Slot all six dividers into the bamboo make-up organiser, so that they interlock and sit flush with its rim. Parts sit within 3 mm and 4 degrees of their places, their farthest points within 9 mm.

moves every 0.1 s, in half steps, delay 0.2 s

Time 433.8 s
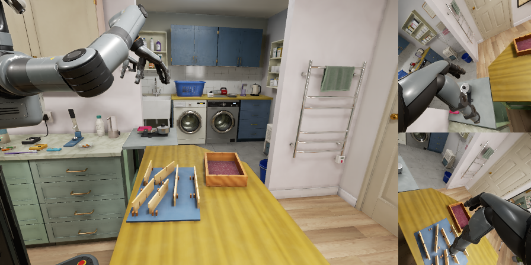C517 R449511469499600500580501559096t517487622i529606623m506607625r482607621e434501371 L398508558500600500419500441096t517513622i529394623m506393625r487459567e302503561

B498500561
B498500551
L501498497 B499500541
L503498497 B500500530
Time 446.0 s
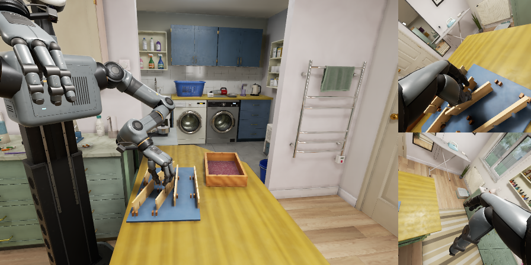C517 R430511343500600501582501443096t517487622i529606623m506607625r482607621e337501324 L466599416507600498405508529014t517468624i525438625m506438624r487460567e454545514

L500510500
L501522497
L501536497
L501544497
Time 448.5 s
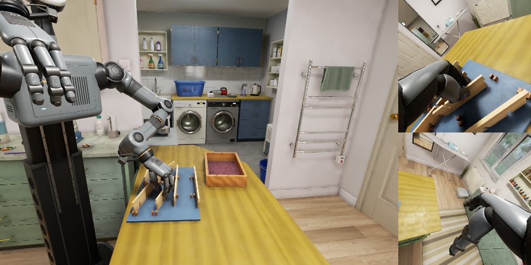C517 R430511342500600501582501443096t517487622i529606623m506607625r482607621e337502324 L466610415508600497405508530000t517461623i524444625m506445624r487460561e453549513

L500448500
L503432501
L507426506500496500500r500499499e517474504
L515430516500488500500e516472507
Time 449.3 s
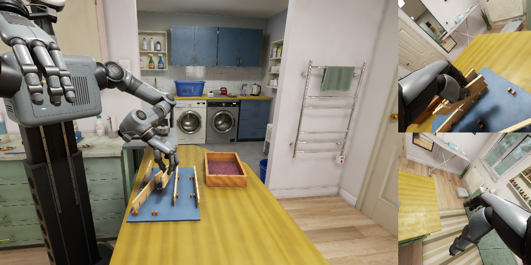C517 R430511342500600501582501443096t517487622i529606623m506607625r482607621e337501324 L472589421508600498402508515000t517460623i524444625m506445624r487458557e456542516

L588500592502436499500e496484523
L588500592502436499500e496488517
L590500592502436499500e496494512
L590500592502436499500e498498505
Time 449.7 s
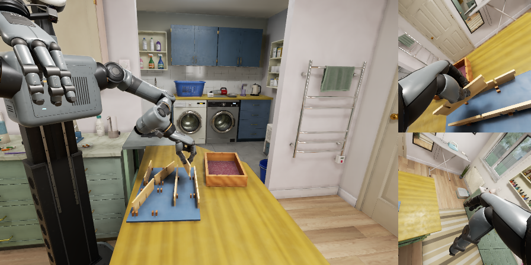C517 R430511342500600501582501443096t517487622i529606623m506607625r482607621e337502324 L491588440507600501405507471000t517460623i524444625m506445624r487458557e454538523

L590500592502436499500e502498499
L588500592502438499500e505498491
L588500592502438499500e509500486
L590500592502438499500e515500477
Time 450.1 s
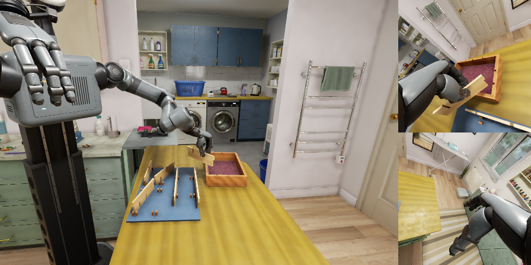C517 R430511342500600501582501443096t517487622i529606623m506607625r482607621e337502324 L510588460505600505429507430000t517460623i524444625m506445624r487458557e454537525

L589500590501438497500e519500467
L586500589501438497500e524498456
L574512579502446499500e525500449
L562524564502456499500e523502448
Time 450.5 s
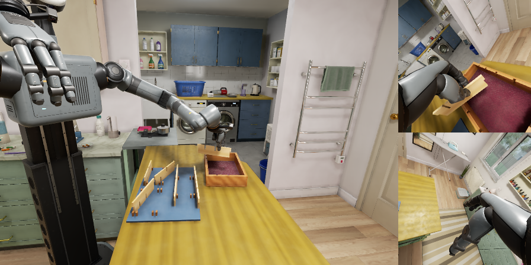C517 R430511342500600501582501443096t517487622i529606623m506607625r482607621e337501324 L529588480502600507468507406000t517460623i524444625m506445624r487458557e457537520

L536532537502474499500
L516530513501490497500
L503518501
L500506500
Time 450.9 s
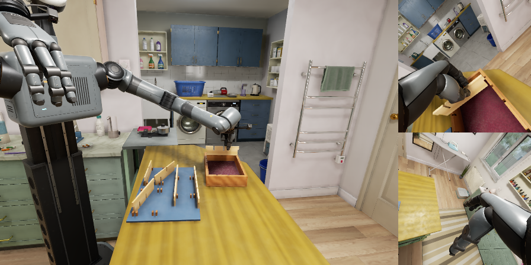C517 R431511342500600501582501443096t517487622i529606623m506607625r482607621e337502324 L540594491499600508495508400000t517460623i524444625m506445624r487458557e461537510

L500500500
hold
hold
hold
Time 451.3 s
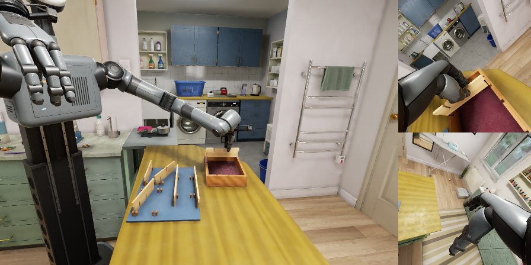C517 R430511342500600501582501443096t517487622i529606623m506607625r482607621e337502324 L540595491500600508495508400000t517460623i524444625m506445624r487458557e461538509

hold
L500504500501500502500
L501508502503500503500
L503510501
L502512499503502501500
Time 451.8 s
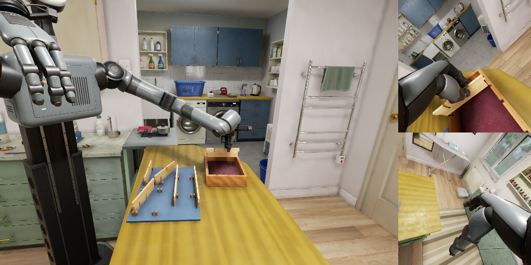C517 R430511342500600501582501443096t517487622i529606623m506607625r482607621e337502324 L541596491500600508495508400000t517460623i524444625m506445624r487458557e461538508

L500514500
L498518501
L498518501500500496500
L497516499499500492500
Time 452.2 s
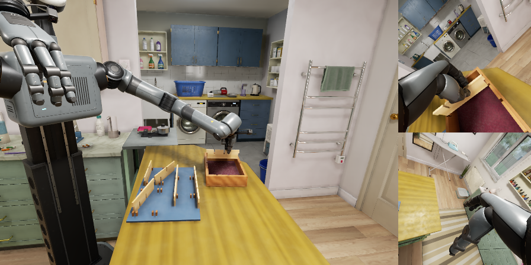C517 R431511342500600501582501443096t517487622i529606623m506607625r482607621e337502324 L541598492499599510494510401000t517460623i524444625m506445624r487458557e461539506

L497514499500500494500
L498512501
L496510501
L496506500
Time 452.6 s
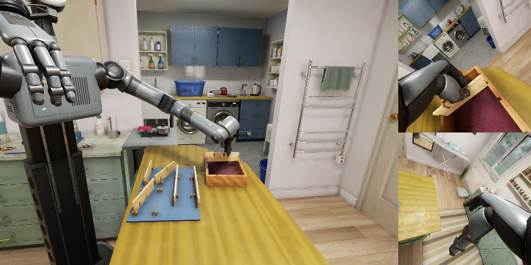C517 R430511342500600501582501443096t517487622i529606623m506607625r482607621e337502324 L541602492503599510495510401000t517460623i524444625m506445624r487458557e460541507

L498506501
L500510500499500503500
L503510501500500506500
L504508500501500508500
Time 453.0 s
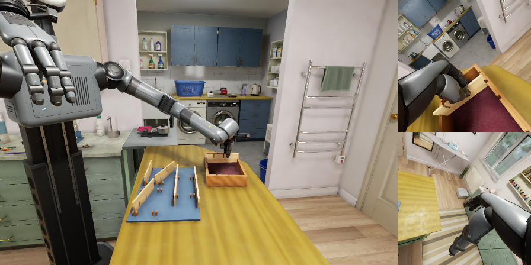C517 R430511342500600501582501443096t517487622i529606623m506607625r482607621e337502324 L540604492503599510495510401000t517460623i524444625m506445624r487458557e460541507

hold
L501500497
hold
hold
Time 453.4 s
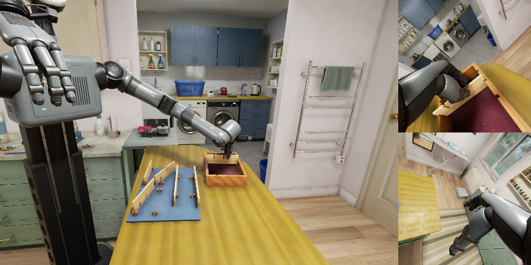C517 R431511342500600501582501443096t517487622i529606623m506607625r482607621e337502324 L541606492499599510494510401000t517460623i524444625m506445624r487458557e461541503

hold
hold
L501504502
L499510503
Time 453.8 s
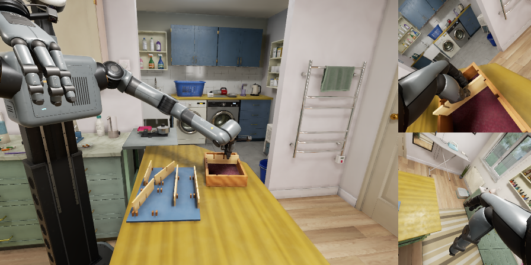C517 R430511342500600501582501443096t517487622i529606623m506607625r482607621e337502324 L541606492499599510494510401000t517460623i524444625m506445624r487458557e461542503

L498512501
L500510500
L500506500
hold
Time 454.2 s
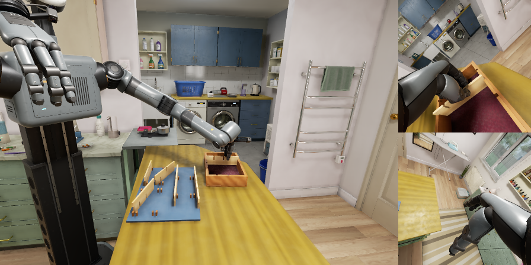C517 R430511342500600501582501443096t517487622i529606623m506607625r482607621e337502324 L541608492499599510494510401000t517460623i524444625m506445624r487458557e461542503

hold
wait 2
L500504500
L500510500
L500512500
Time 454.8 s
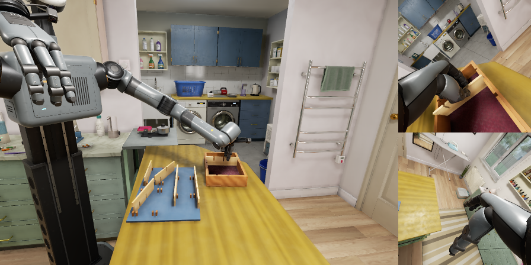C517 R430511342500600501582501443096t517487622i529606623m506607625r482607621e337502324 L541608492499599510494510401000t517460623i524444625m506445624r487458557e461542502

L500510500
L500508500
L500508500
hold
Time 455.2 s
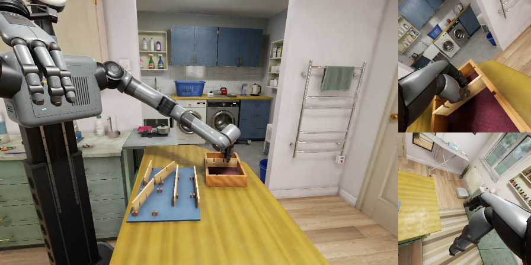C517 R431511342500600501582501443096t517487622i529606623m506607625r482607621e337502324 L541611492499599510494510401000t517460623i524444625m506445624r487458557e461543501

hold
Lt505471486i499518492m500516491r500499499
hold
L498504501
hold
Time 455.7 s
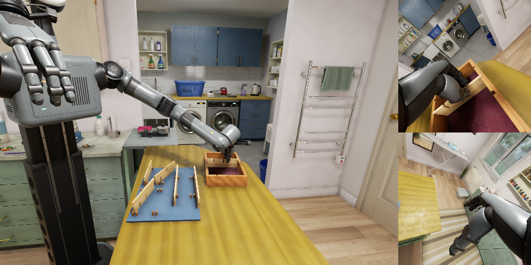C517 R430511342500600501582501443096t517487622i529606623m506607625r482607621e337502324 L541611492499599511494511401000t517460623i524444625m506445624r486457557e461543500

hold
L500502500t504478491i499514495m500512494
L498500501t501492497i500505498m500504498
Lt500501500i500499500m500499500
Lt500501500
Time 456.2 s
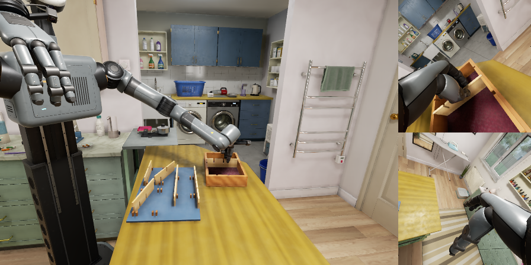C517 R430511342500600501582501443096t517487622i529606623m506607625r482607621e337502324 L541611492499599511494510401000t517461623i524444625m506445624r486457556e460543501

Lt500501500i500498500m500498500
L500500500t500502500i500498500m500498500
L500492500t500505500i501495500m500494500r500501502
L500480500t500506500m500495500r500501505
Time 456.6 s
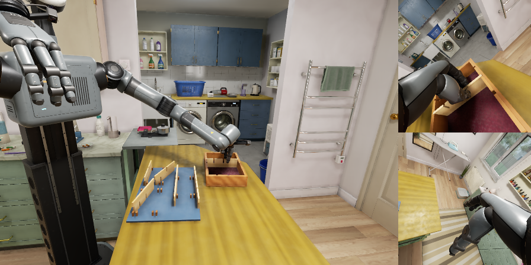C517 R430511342500600501582501443096t517487622i529606623m506607625r482607621e337502324 L541611492499599510494510401005t517464624i525441625m506442625r486457556e460543501

L501462502t500504500m500497500r500501505
L500448500i500499500r500501505e505478524
L500440500r500501505
L500440500r500501504
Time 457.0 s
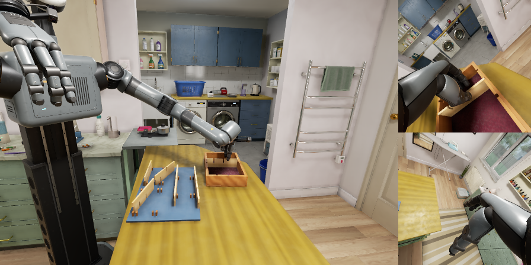C517 R431511342500600501582501443096t517487622i529606623m506607625r482607621e337502324 L541605492499599510494510401015t517469624i525437625m506438625r487458561e461542503

L500456500r500501503
L502472499
L501488497
hold
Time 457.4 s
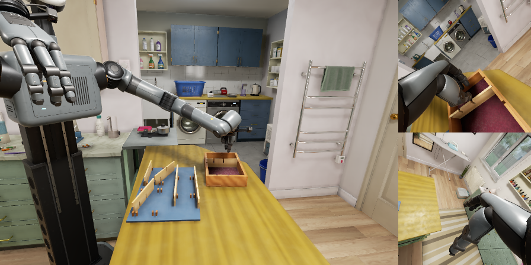C517 R430511342500600501582501443096t517487622i529606623m506607625r482607621e337501324 L541595492499599510494510401015t517469623i525437625m506438625r487460566e462538508

hold
B499500501
B492500511
B480500526
R496498506 L494498507 B472499538
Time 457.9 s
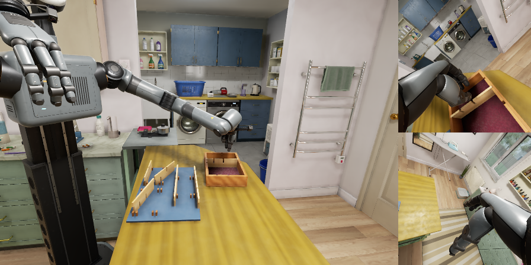C517 R430511342500600501582501443096t517487622i529606623m506607625r482607621e337501324 L541594492499599510494510401015t517469623i525437625m506438625r487460566e462537508

B475499538
B487499522
hold
R514510480 L513506484
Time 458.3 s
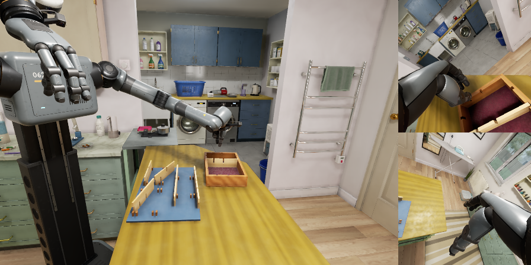C517 R430510357500600500587500451096t517487622i529606623m506607625r482607621e341502329 L527593516498599510503510401015t517469623i525437625m506438625r487460566e447537524

hold
L500498496
hold
R492492514
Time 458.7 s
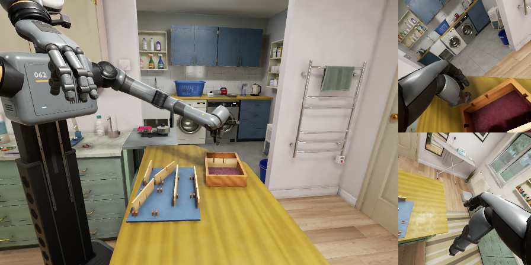C517 R433512354499600501587501451096t517487622i529606623m506607625r482607621e340502328 L529594513497599511503511401015t517469623i525437625m506438625r487460566e448537523

hold
hold
hold
L494500485500508500500 B500500500
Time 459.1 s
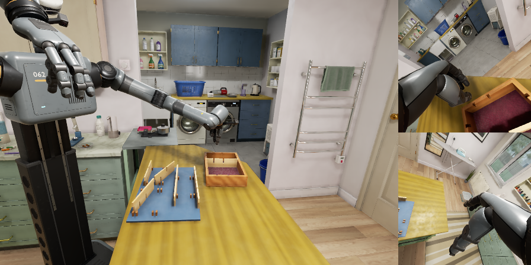C517 R431510356500600500587500451096t517487622i529606623m506607625r482607621e340501328 L527594515498599510503510401015t517469623i525437625m506438625r487460566e448537523

L483498472500520500500
L471498447500538500500
L463500422500554500500
L456500399498568501500
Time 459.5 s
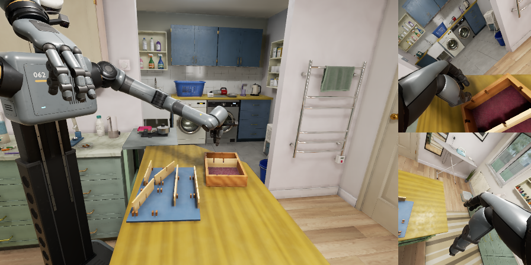C517 R432511355499600501587501451096t517487622i529606623m506607625r482607621e340501328 L527594511499599511496510401015t517469623i525437625m506438625r487460566e447538525

L452500388498574501500e483494534
L448500383498576501500e489490526
L448500385498576501500e492492518
L449502387496578501500e496494512
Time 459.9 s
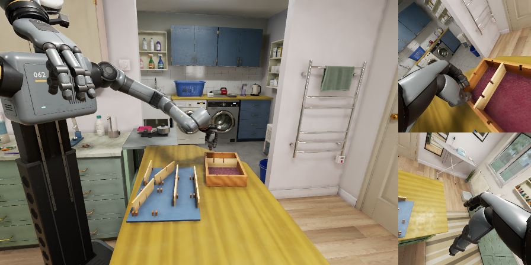C517 R431511355499600501587501451096t517487622i529606623m506607625r482607621e340502328 L517594491504599510451510413015t517469623i525437625m506438625r487460566e442539532

L450502389496576501500e498496507
L451500390498574501500e501496502
L456500399498568501500e505496496
L467508421498552501500e504500494
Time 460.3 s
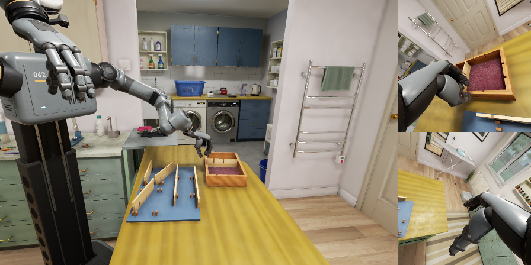C517 R431511356500600501587501451096t517487622i529606623m506607625r482607621e340502328 L506594466508600505412509454015t517469623i525437625m506438625r487460566e441537535

L479514446498536501500
L489522472498520501500
L496528491498508501500
L499520498
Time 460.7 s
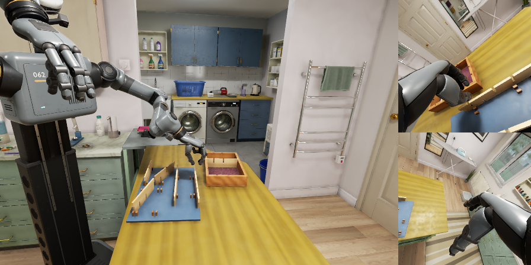C517 R431511355500600501587501451096t517487622i529606623m506607625r482607621e340501328 L498595449509600502401509492015t517469623i525437625m506438625r487460566e442537533

hold
hold
hold
L501510502
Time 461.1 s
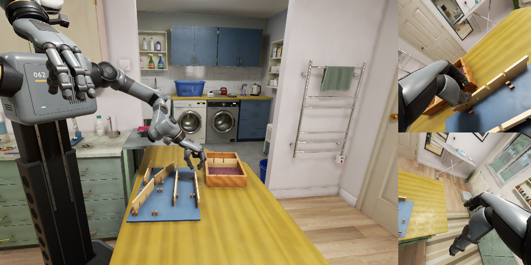C517 R431511356500600501587501451096t517487622i529606623m506607625r482607621e340501328 L497599447509600501400509496015t517469623i525437625m506438625r487460566e442539533

L501522504498502501500
L501534504
L501542504
L500538500500502500500
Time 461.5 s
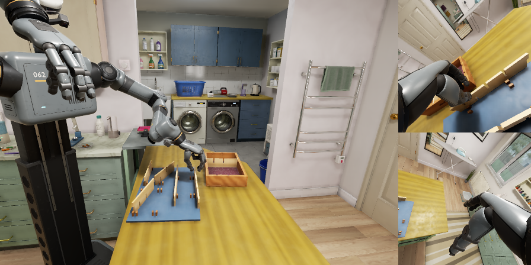C517 R431511355500600501587501451096t517487622i529606623m506607625r482607621e340501328 L498602448509600500400509496015t517469623i525437625m506438625r487460566e441540533

L500528500
L500514500
hold
hold
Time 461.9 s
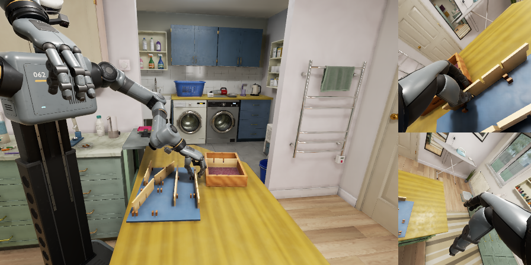C517 R431511355500600501587501451096t517487622i529606623m506607625r482607621e340501328 L498610448509600500400509497015t517469623i525437625m506438625r487460566e440543532

Lt500497500i500504500m500503500
Lt500495500i499506500m500505500
Li499506500m500505500
Lt500496500i499506500m500505500
Lt500496500i499506500m500505500
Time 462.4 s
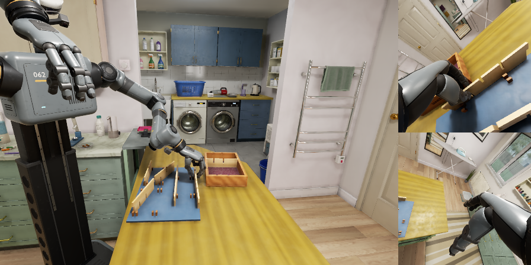C517 R431511355500600501587501451096t517487622i529606623m506607625r482607621e340501328 L498610448509600500400509497006t517465624i524442625m506442625r487460566e440543532

Lt500501500i500502499m500505500
Lt501494498i500505498m500502499
Lt503481493i499510496m500507496r500500498
Lt504469486i499515493m500511492r500500497
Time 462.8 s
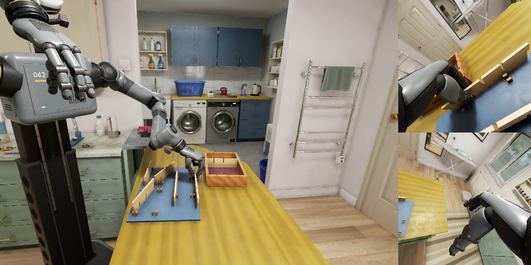C517 R431511356500600501587501451096t517487622i529606623m506607625r482607621e340501328 L498609448509600500400509497003t516466624i524445625m506446625r487460566e440543532

Lt504468485i499517493m500513492
Li499517492m500514492r500500497
Lr500500497
hold
Lr500500497
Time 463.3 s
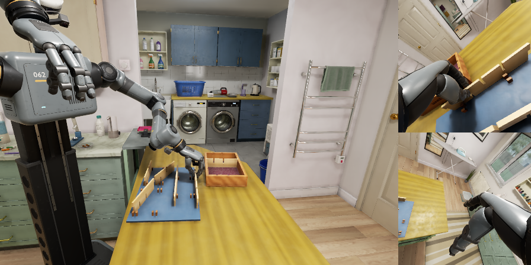C517 R431511355500600501587501451096t517487622i529606623m506607625r482607621e340501328 L498610448509600500400509497000t516462623i524446625m506446624r487460562e440543532

L500498500
L500486500
L500468500t505470485r500499498e507482508
L499448498e511474511
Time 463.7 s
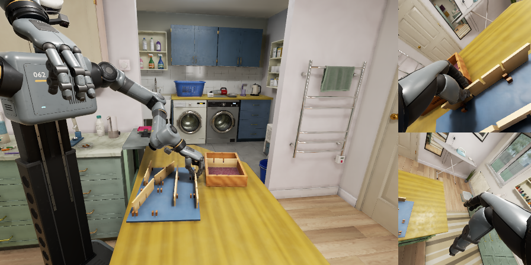C517 R431511355500600501587501451096t517487622i529606623m506607625r482607621e340501328 L498609448509600500400509497000t516462623i524446625m506446624r487460559e440543532

L500432500e510470513
L503426507r500499499e507466519
L509430518e505462524
L525448546500502500500e496454538
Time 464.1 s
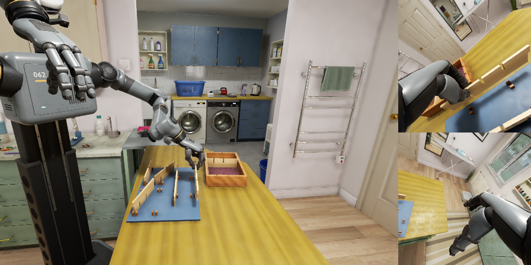C517 R431511355500600501587501451096t517487622i529606623m506607625r482607621e340501328 L498597448509600500400509497000t516462623i524446625m506446624r487459557e441538534

L543468576500504500500e484444553
L553486597501506502500e476438559
L558494608501506502500e471436557
L559498612500506500500e470440548
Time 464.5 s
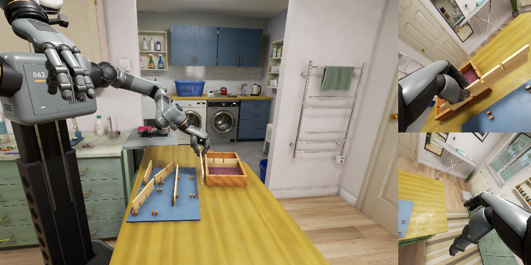C517 R431511355500600501587501451096t517487622i529606623m506607625r482607621e340501329 L504588460509600500400509499000t516462623i524446625m506446624r487458557e441528542

L559502608500504500500e475446535
L552512594500504500500e485460521
L540524575
L522532545502502499500
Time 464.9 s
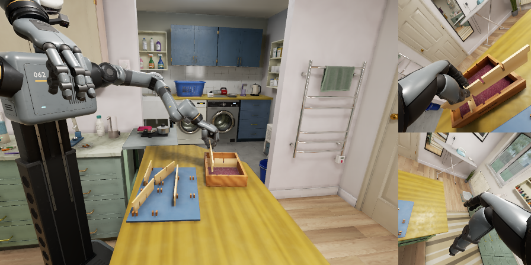C517 R431511356500600501587501451096t517487622i529606623m506607625r482607621e340501328 L517588483508600500400508503000t516462623i524446625m506446624r487458557e435516552

L510532520
L501520504
L500506500
hold
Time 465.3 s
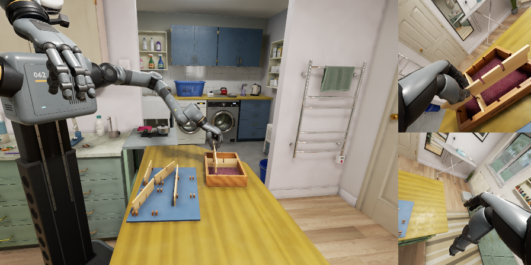C517 R432511356500600501587501451096t517487622i529606623m506607625r482607621e340502328 L522595492508600500400508505000t516462623i524446625m506446624r487458557e433515553

hold
hold
L498504501497498499500
L498508501494498496500
L499508503492498497500
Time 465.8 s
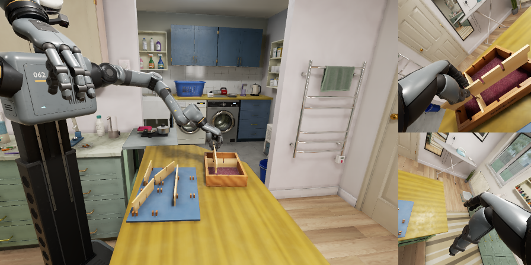C517 R431511355500600501587501451096t517487622i529606623m506607625r482607621e340502328 L522595492508600501400508505000t516462623i524446625m506446624r487458557e433516553

L499508503494498496500
L500508500497498497500
L500510500
L500510500t506470486i499518492r500499500
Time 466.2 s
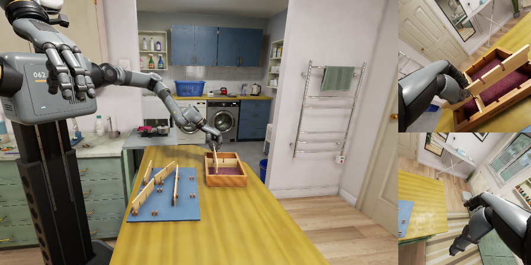C517 R431511356500600501587501451096t517487622i529606623m506607625r482607621e340502328 L522596492511599496401511503000t516462623i524446625m506446624r487458557e432517554

L500512500
L500512500
L498514501
hold
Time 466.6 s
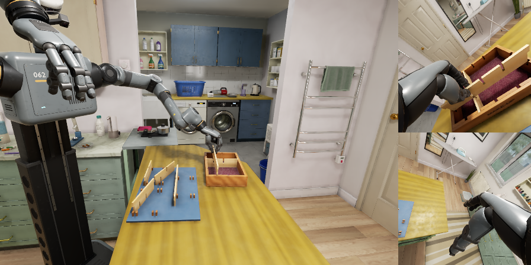C517 R431511355500600501587501451096t517487622i529606623m506607625r482607621e340502328 L522599492511599496401511502000t516462623i524446625m506446624r486457557e432519554

hold
hold
hold
hold
